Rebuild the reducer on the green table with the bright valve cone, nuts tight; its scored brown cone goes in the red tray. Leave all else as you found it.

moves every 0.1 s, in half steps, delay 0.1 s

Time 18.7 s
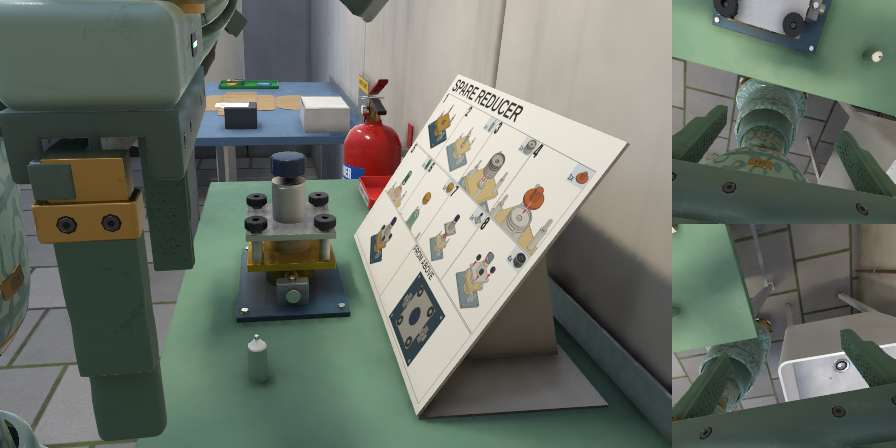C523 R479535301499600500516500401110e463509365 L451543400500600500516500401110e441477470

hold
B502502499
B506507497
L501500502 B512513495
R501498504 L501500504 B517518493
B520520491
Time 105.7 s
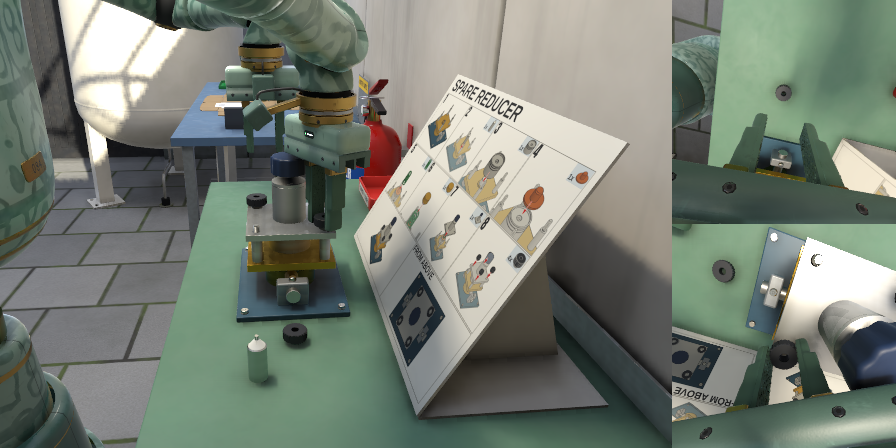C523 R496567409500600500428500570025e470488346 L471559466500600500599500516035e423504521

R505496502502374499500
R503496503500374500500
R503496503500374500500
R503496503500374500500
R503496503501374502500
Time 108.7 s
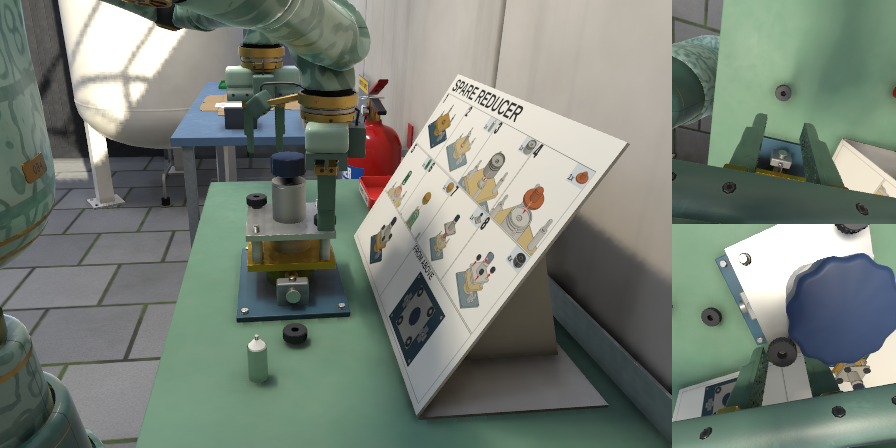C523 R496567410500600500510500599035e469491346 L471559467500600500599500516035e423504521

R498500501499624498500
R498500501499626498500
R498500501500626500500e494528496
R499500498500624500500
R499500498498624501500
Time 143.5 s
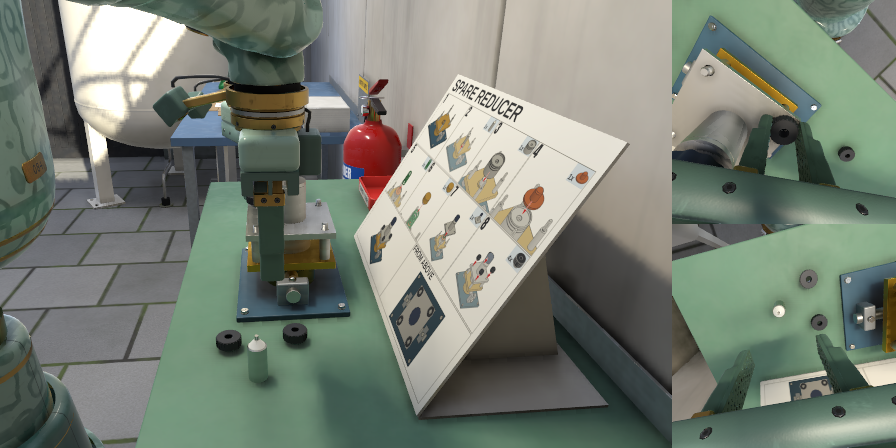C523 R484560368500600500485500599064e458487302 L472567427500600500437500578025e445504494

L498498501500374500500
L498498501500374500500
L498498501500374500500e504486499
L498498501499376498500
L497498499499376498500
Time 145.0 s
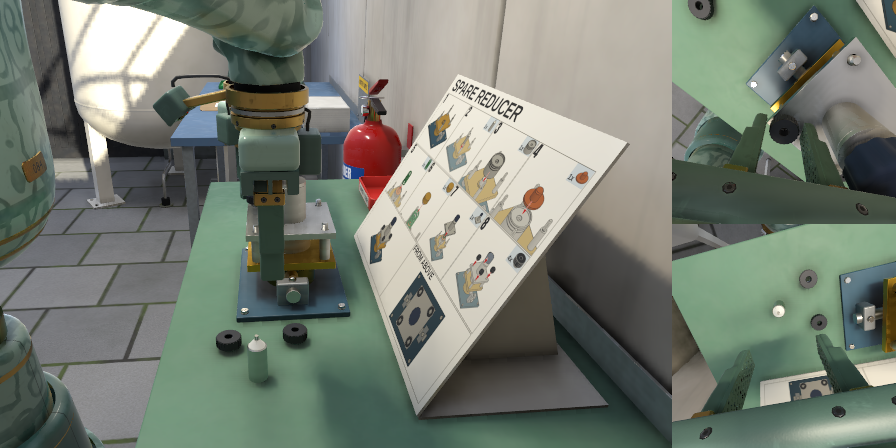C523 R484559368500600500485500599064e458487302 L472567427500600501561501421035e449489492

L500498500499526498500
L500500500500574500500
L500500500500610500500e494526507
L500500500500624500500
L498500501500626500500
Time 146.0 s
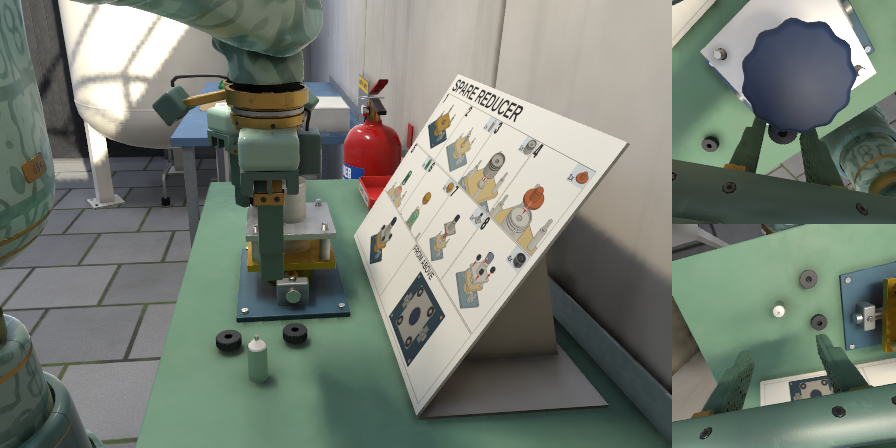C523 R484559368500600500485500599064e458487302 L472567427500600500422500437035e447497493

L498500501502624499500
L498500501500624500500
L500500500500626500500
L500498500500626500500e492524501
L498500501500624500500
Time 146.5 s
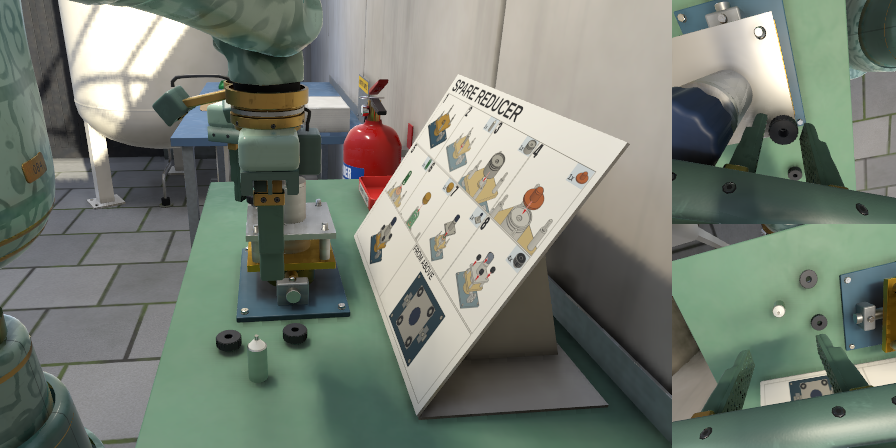C523 R484559368500600500485500599064e458487302 L472567427500600500406500533035e445502494

L498500501499624498500
L500500500499626498500
L500500500502626499500
L500498500502624499500
L497498499500624500500
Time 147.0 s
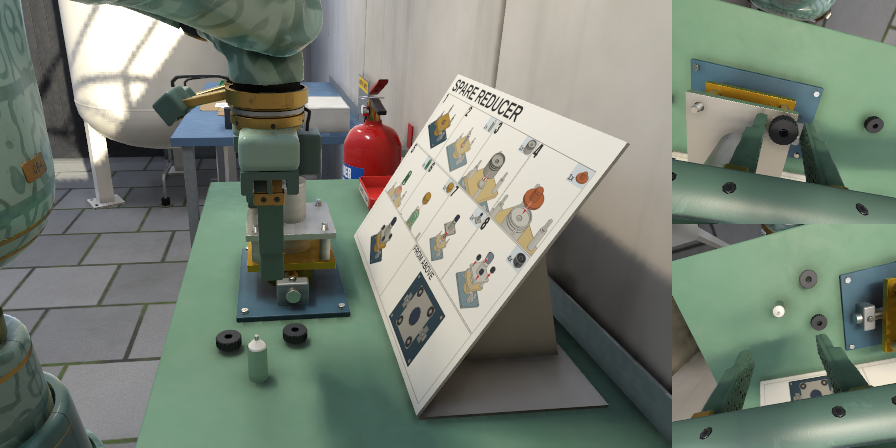C523 R484559368500600500485500599064e458487302 L472567427500600500500500600035e443507494

L498500501500626500500
L498500501500626500500
L500500500500624500500e490524497
L500498500500624500500
L498500501500598500500
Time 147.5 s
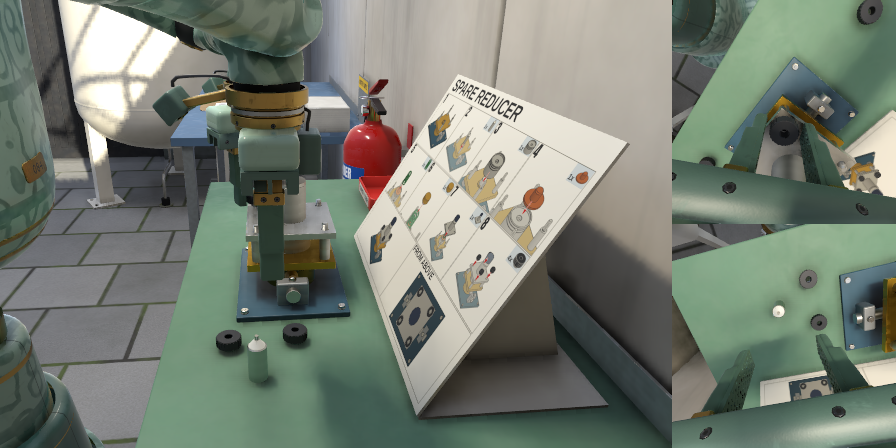C523 R484559368500600500485500599064e458487302 L472567427500600500585500553035e442511493

L498500501500552500500
hold
hold
hold
L500498500500500500465
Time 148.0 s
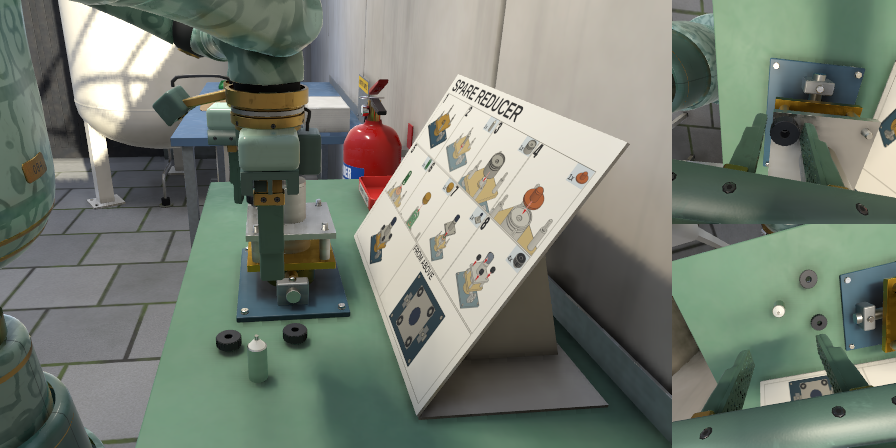C523 R484559368500600500485500599064e458487302 L472567427500600500600500500035e441514493

hold
hold
hold
L497500499500472500500
L497500499500424500500
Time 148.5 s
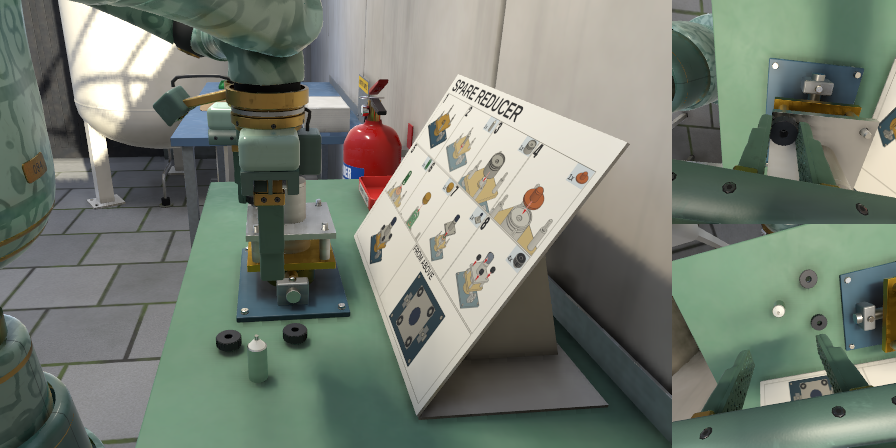C523 R484559368500600500485500599064e458487302 L472567427500600500600500500026e441513492

L497498499500390500500
L497498499500378500500
L499498498499376498500
L499498498499374498500e503488503
L499498498500374500500
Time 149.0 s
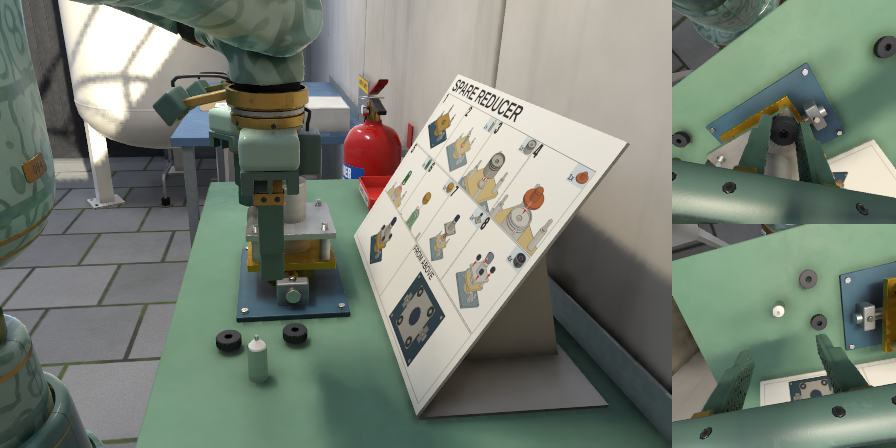C523 R484559368500600500485500599064e459487302 L472567427500600500553500584026e443509493

L500498500500374500500
L500498500500376500500
L500498500500374500500
L500498500499374498500
L500498500499374498500
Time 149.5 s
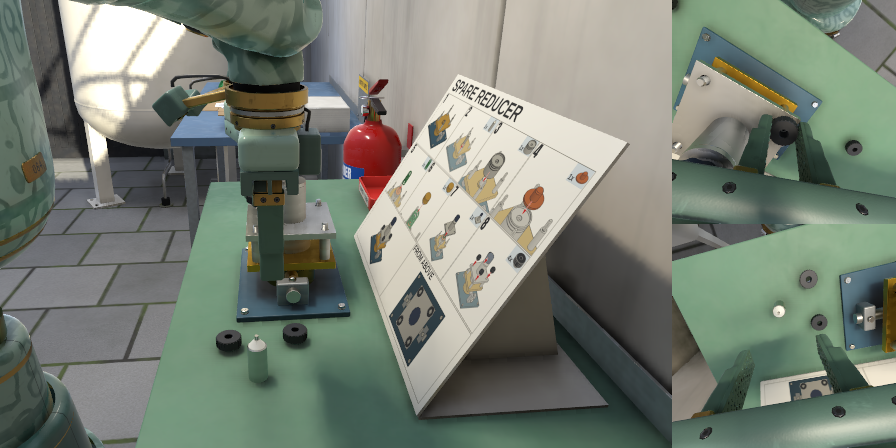C523 R484559368500600500486500599064e458487302 L472567427500600500446500584026e444505494

L500498500500376500500
L500498500498376501500
L498498501498374501500
L498498501500374500500e503486501
L498498501500376500500
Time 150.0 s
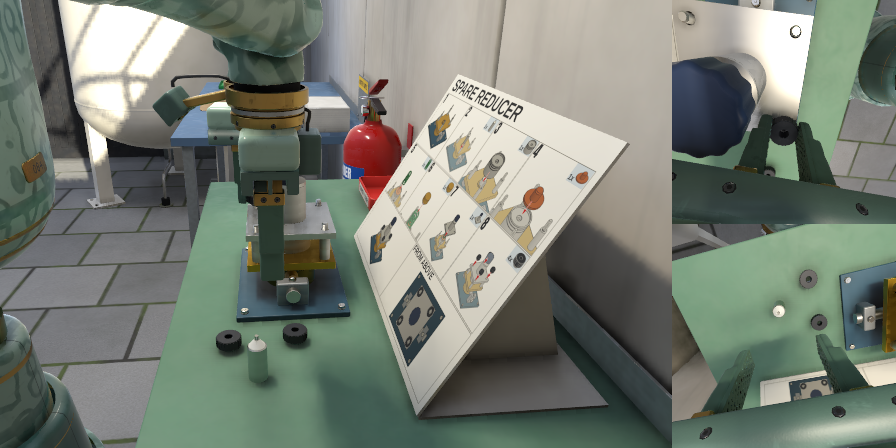C523 R484559368500600500485500599064e458487302 L472567427500600500401500488026e446500494

L498498501500376500500
L498498501500374500500
L496498501500374500500
L496498501500376500500
L496498500500376500500
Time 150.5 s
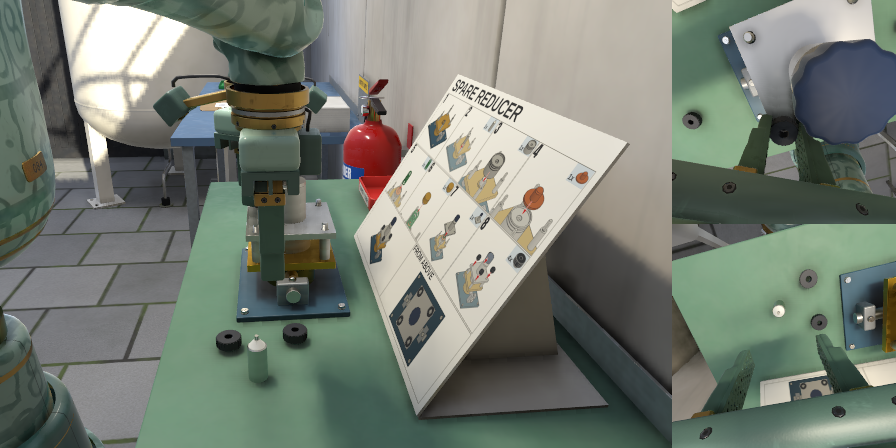C523 R484559368500600500485500599064e458487302 L472567427500600500467500405026e447495493

L496498500500374500500
L496498500498374501500
L496498500498402501510
L497498497500450500500
L497498499500486500500
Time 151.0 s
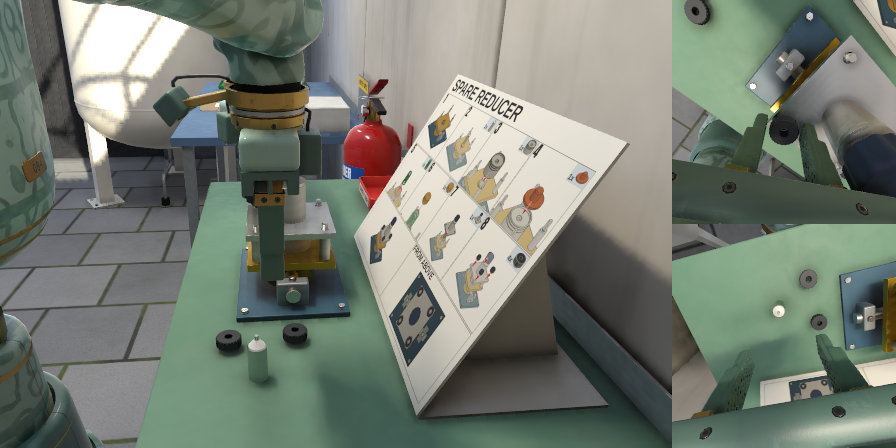C523 R484559368500600500485500599064e458487302 L472567427500600500561500421036e449489492

hold
L500500500500528500500
L500500500500576500500
L498498501500610500500
L498498501500622500500e493526509
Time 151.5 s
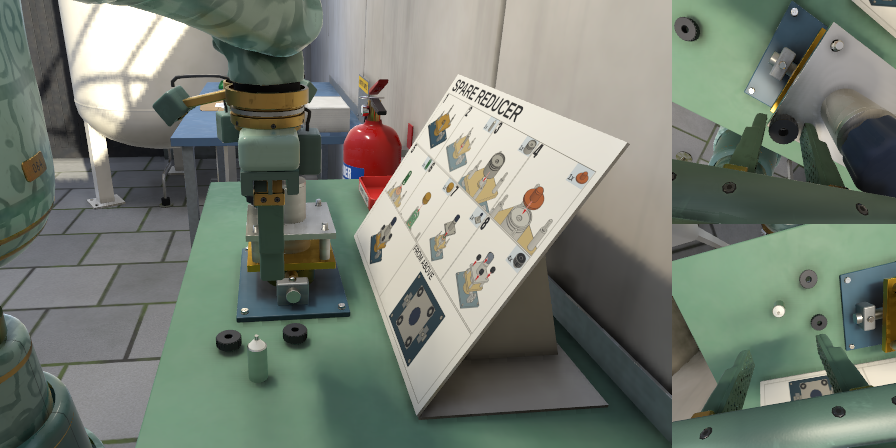C523 R484559368500600500485500599064e458487302 L472567427500600500533500406036e448490492

L500500500500626500500
L500500500502626499500
L500498500502624499500
L498500501500624500500
L500500500500626500500
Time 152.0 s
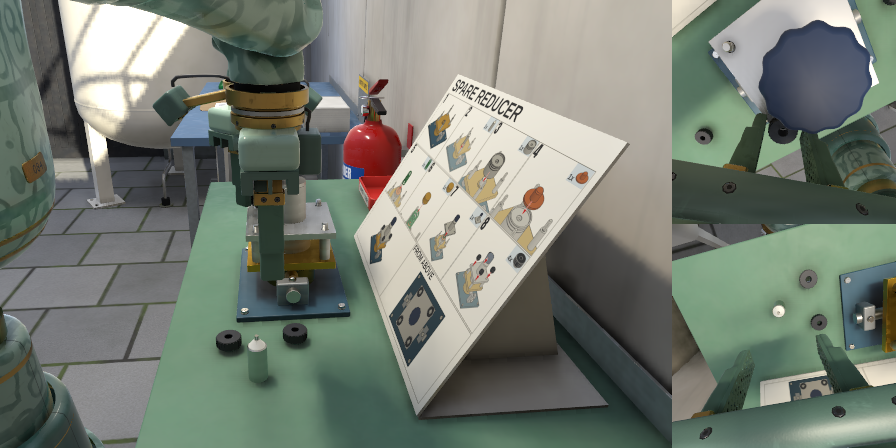C523 R484559368500600500485500599064e458487302 L472566427500600500430500429036e447496493

L500500500500626500500
L498500501500626500500
L498500501500624500500
L498500501501624497500
L500498500501624497500e492524501
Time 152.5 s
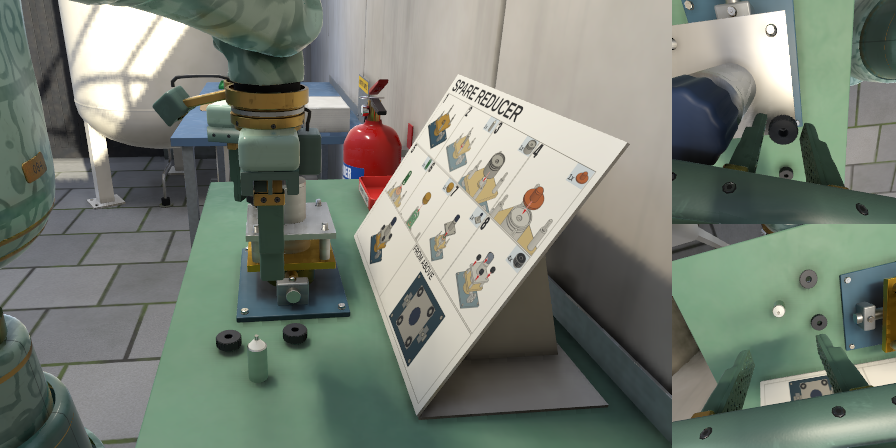C523 R484559368500600500485500599064e458487302 L472566427500600500406500533036e445501494

L499500498500626500500
L500500500500626500500
L498500501500624500500
L498498501502624499500
L498498501502626499500
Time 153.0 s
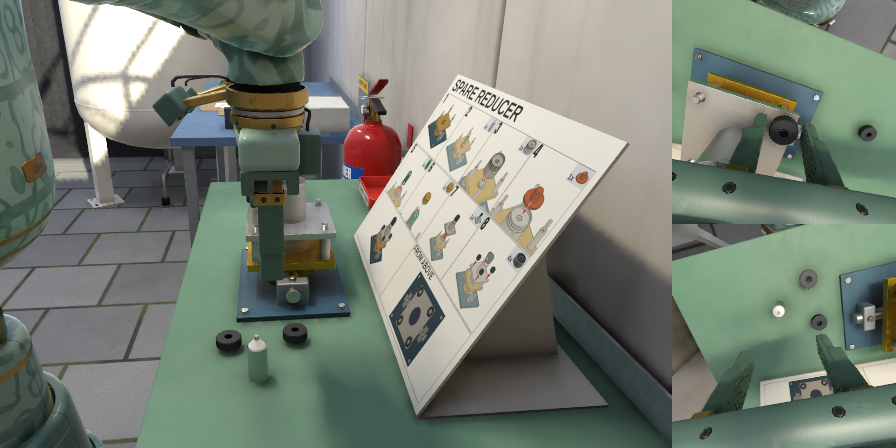C523 R484559368500600500485500599064e458487302 L472567427500600500488500599036e444506494

L500500500500626500500
L500500500500624500500
L500500500500624500500
L497500499500626500500e490524497
L498500501500626500500
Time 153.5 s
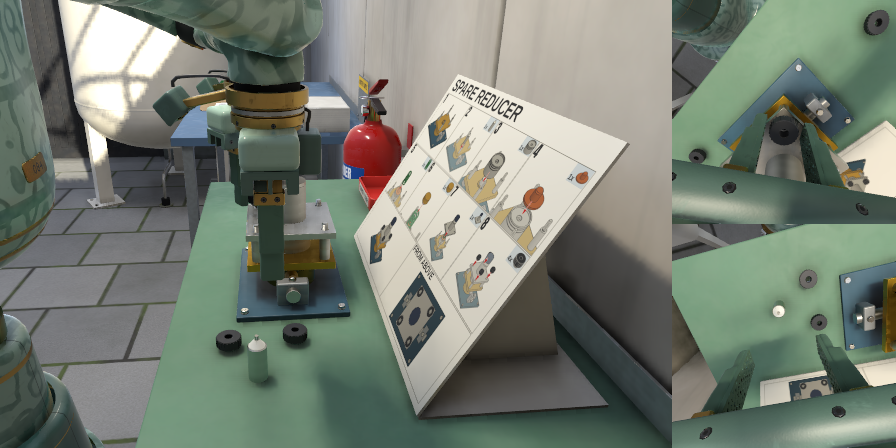C523 R484559368500600500485500599064e458487302 L472566427500600500585500553036e442510493

L498500501500598500500
L500498500500550500500
hold
hold
hold
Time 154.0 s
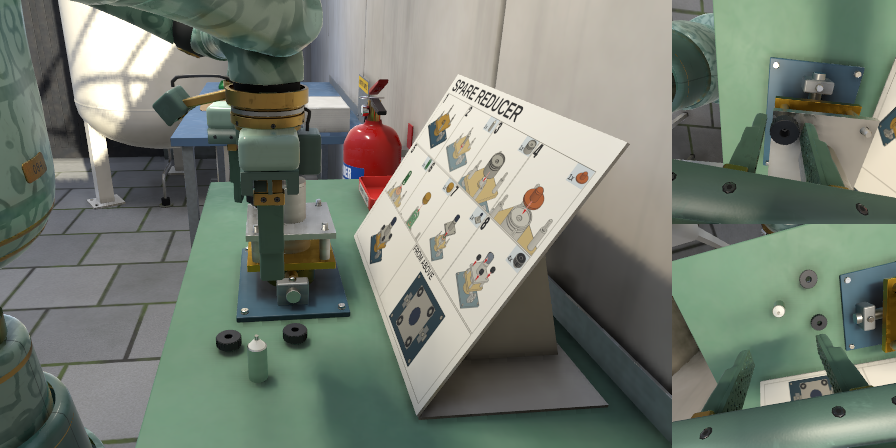C523 R484559368500600500485500599064e458487302 L472566427500600500600500500036e441513492

L498500501500500500465
hold
hold
hold
L498500501500474500500
L498500501500426500500
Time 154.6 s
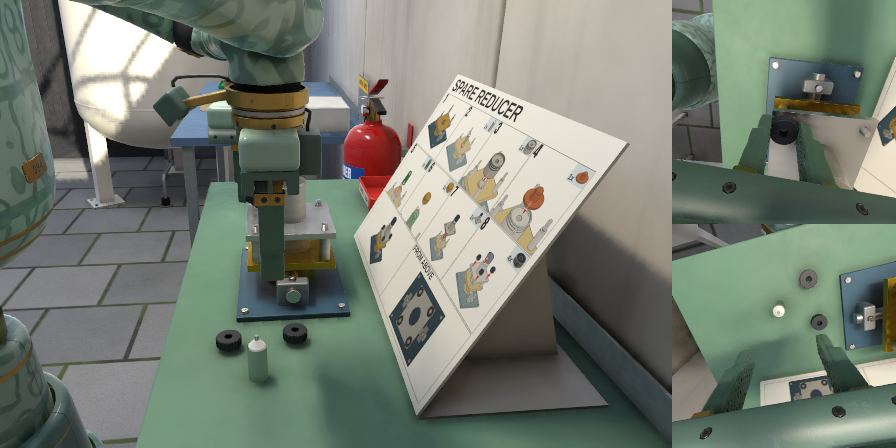C523 R484559368500600500485500599064e458487302 L472566427500600500600500500026e441513492

L497498499500390500500
L497498499500378500500
L497498499500378500500
L498498501500378500500e503488503
L498498501500376500500
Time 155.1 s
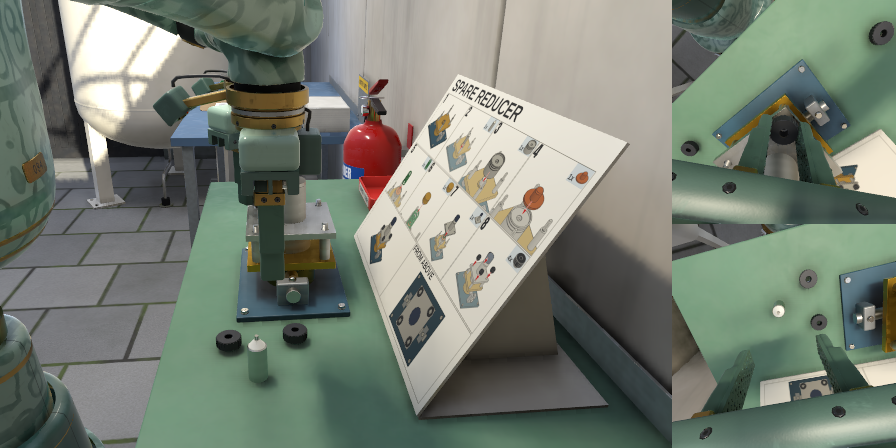C523 R484559368500600500485500599064e458487302 L472566427500600500563500577026e443509493

L498496501500376500500
L498496501500376500500
L498496501500376500500
L498496501499378498500
L498496501499378498500
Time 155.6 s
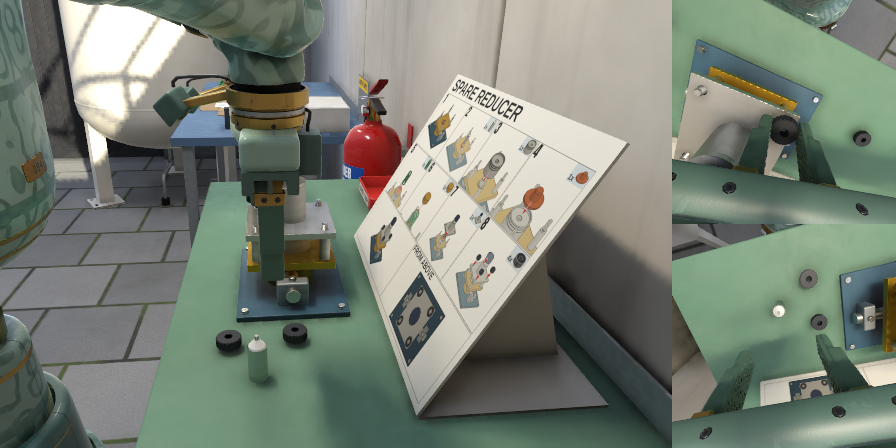C523 R484559368500600500486500599064e458487302 L472566427500600500459500591026e444505494

L498496501500376500500
L498494501498376501500
L498494501498378501500
L498494501500378500500
L498494501500376500500e506484498
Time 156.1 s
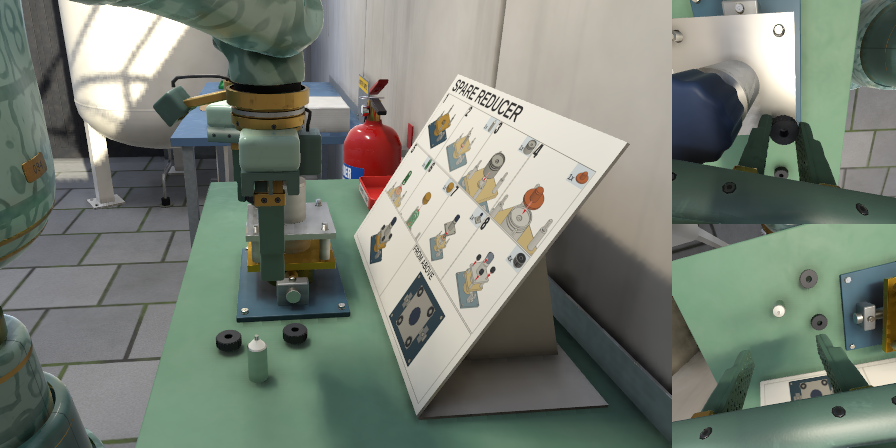C523 R484559368500600500485500599064e458487302 L472566427500600500400500505026e446499494

L498494501500376500500
L498494501500376500500
L498492501500376500500
L498492501500378500500
L497498499500378500500
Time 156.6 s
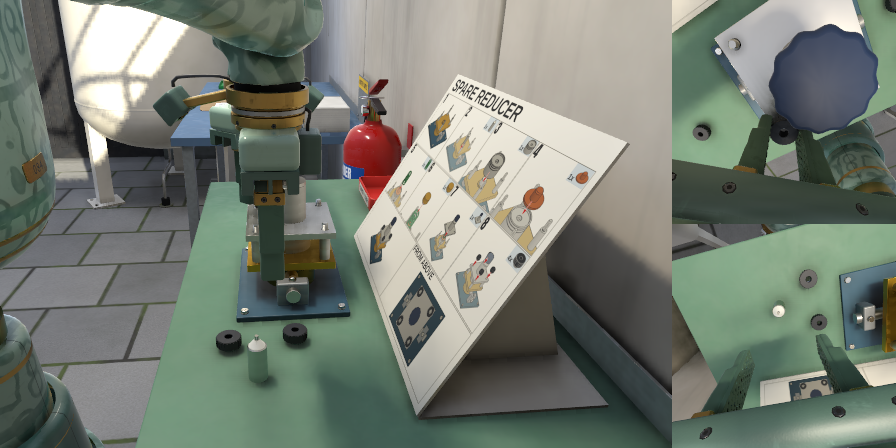C523 R484559368500600500485500599064e459487302 L472566427500600500451500413026e447494493

L499498498500376500500
L500498500498376501500
L500498500497378499500
L498498501499378498500
L497498499500404500500
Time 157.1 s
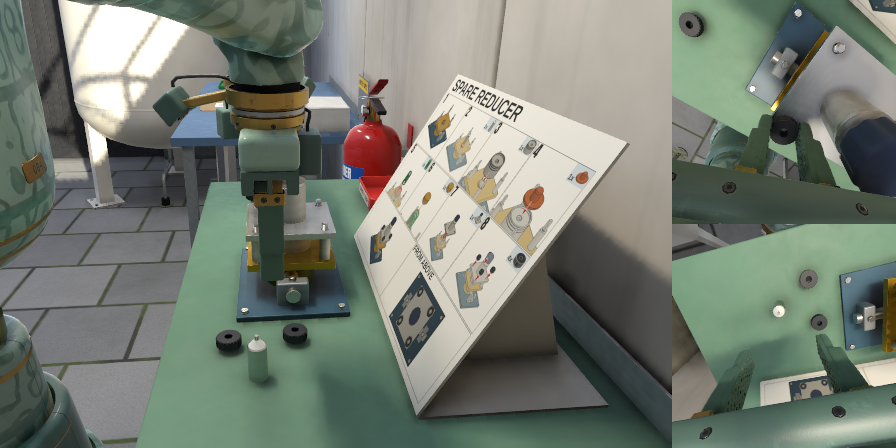C523 R484559368500600500485500599064e458487302 L472565427500600500547500412026e449488492

L499498498500450500500
L500498500
L501498502500498500500
hold
hold
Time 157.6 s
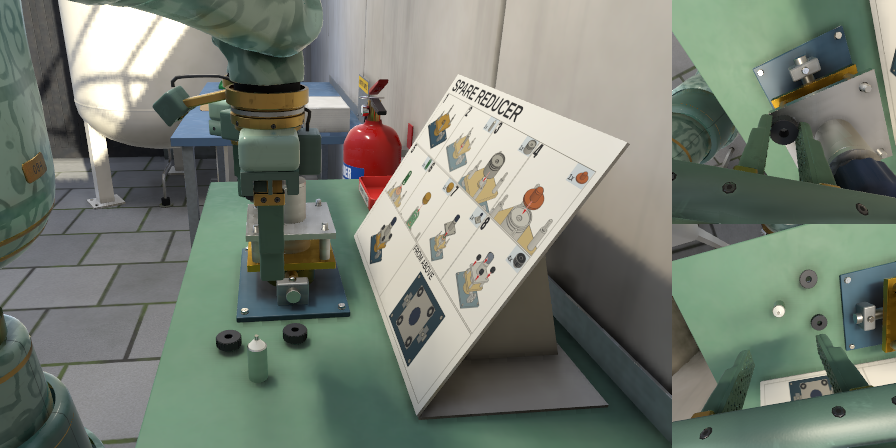C523 R484559368500600500485500599064e458487302 L472565427500600500586500449026e449485491

R499478522 L497478503500504500500e496496508
R499458549 L494464513500510500500e492484520
R500450587 L489484538500534500500
R499458613 L483522564500562500500
R501458630 L480546578500586500500
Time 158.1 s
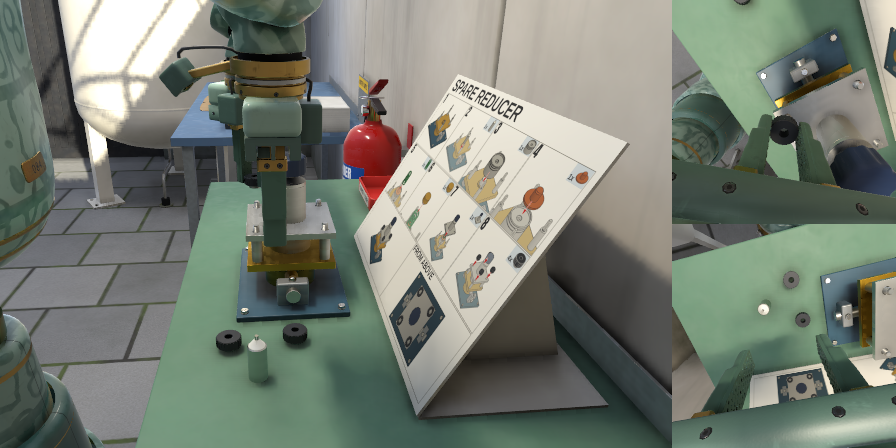C523 R484553377500600500486499599064e463484309 L471561430500600500580500440026e448484495

R500460632 L481558582500594500500
R498460629 L480576573502580499500
R497464620 L482590560502558499500
R498484594 L489588540502538499500
R499506562 L495578521502524499500
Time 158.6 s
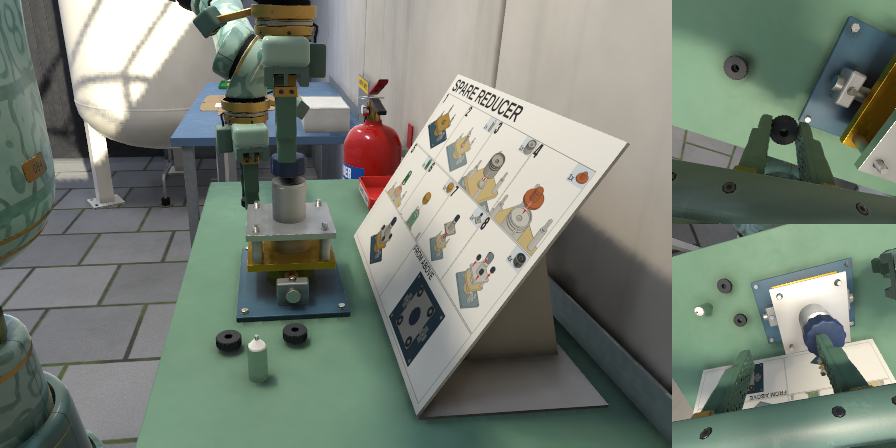C523 R484543410500600500486500599064e470480340 L466578449500600500523500403025e437497510

R500512528 L498556505500512500500
L497534499
R500500500 L499514498
hold
hold
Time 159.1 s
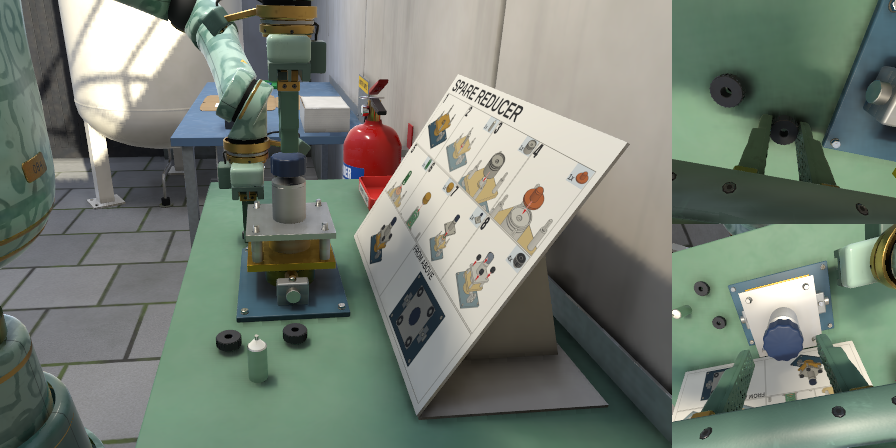C523 R484544419500600500486500599064e470481348 L466591452500600500512500401025e435505509

hold
hold
hold
R497514499 L498500501500502500510
R497532499
R499548498
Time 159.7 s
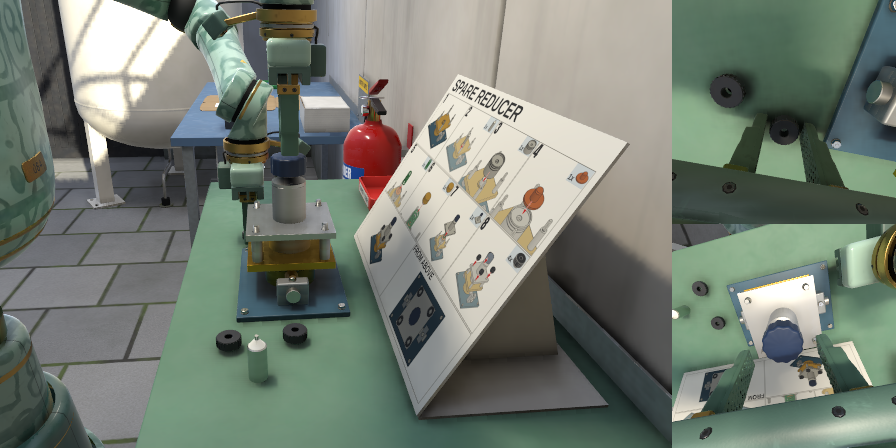C523 R484546419500600500485500599064e470482348 L466592452500600500512500401035e435505509

R500556500 L500494500
R499558498 L501472502
R499554498 L502446506
R500544500499500498500 L507422519
R498532501 L511408534
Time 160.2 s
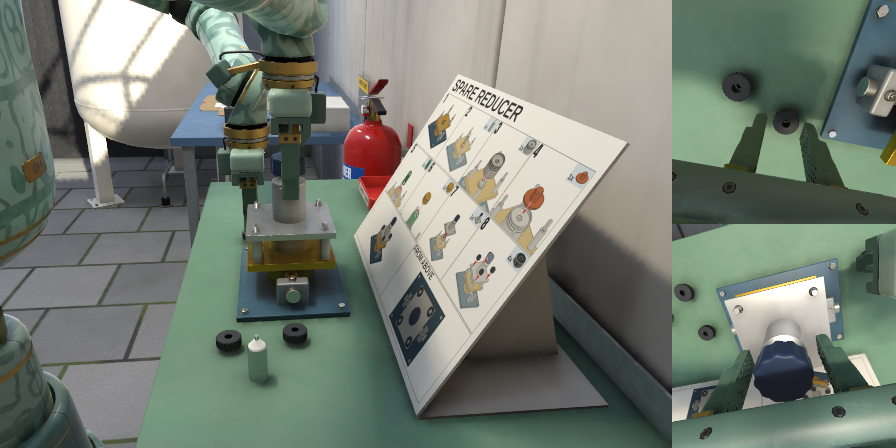C523 R484559419499600500486500599064e469490349 L466586452500600500512500401035e435501511

R498518501 L516402549
R500506500500500500460 L516406556500498500538
R500500500500500500460 L516422549
R497498499500500500460 L511442536
R498498501500500500490 L506468521
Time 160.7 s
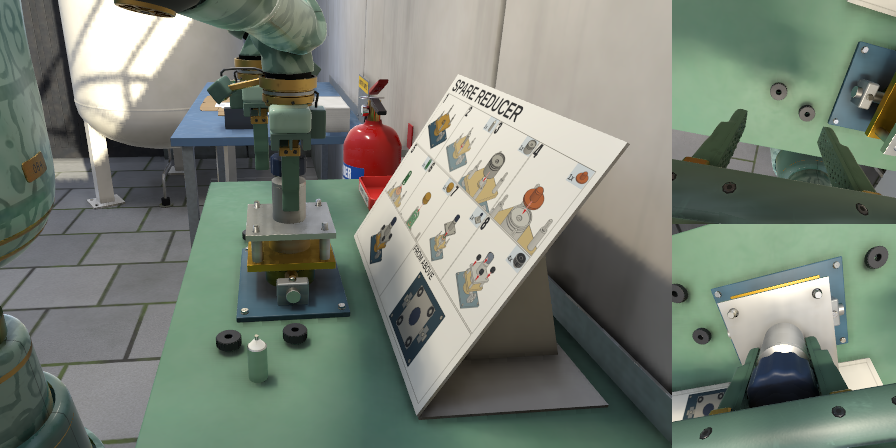C523 R484564419500600500486500599044e469493350 L470563464501600499512499401073e429487521

R497498499500500500490
R497498499500500500490
hold
L499500498
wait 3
R498476501
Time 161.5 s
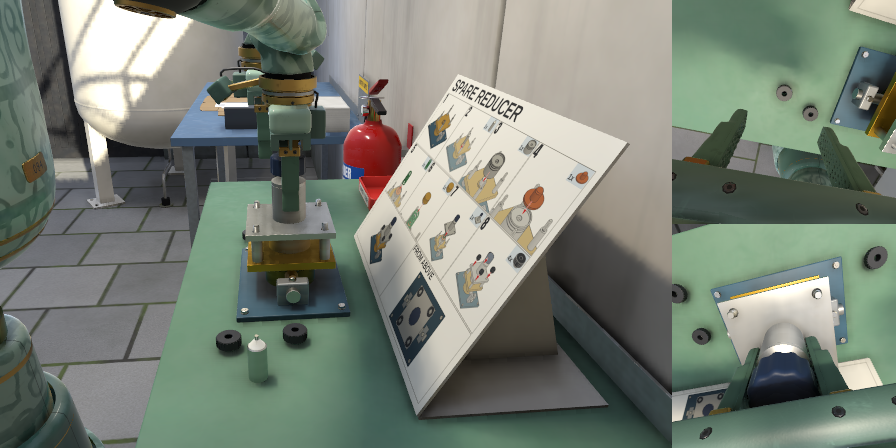C523 R484564419500600500486500599044e469493349 L471559467500600500512500401073e428485522

R498454501
R499438503
R498430501
R499428498
R502432493 L499496496
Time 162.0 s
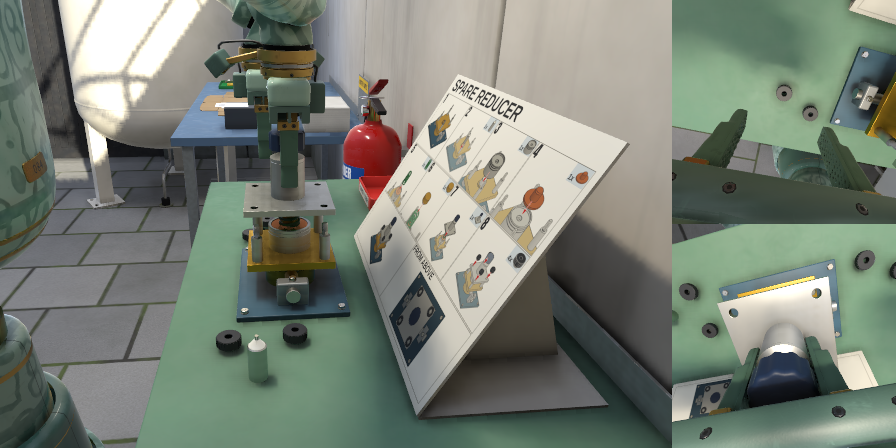C523 R484554419500600500485500599044e470487349 L471559467500600500512500401073e428485522

R508448465 L504484482
R519464431 L510472458
R529500404 L519476425
R531536393 L526486397
R530556391 L529494383
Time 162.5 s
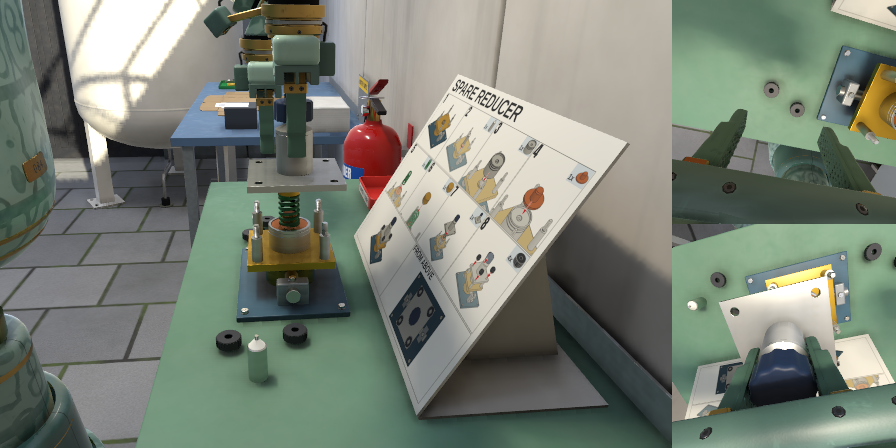C523 R487544410500600500485500599044e470480337 L472556461500600500512500401073e433483517

R529556393 L530494380
R529554393 L530494380
R529552393 L529494383
R529552393 L525496401
R529554393 L519498425
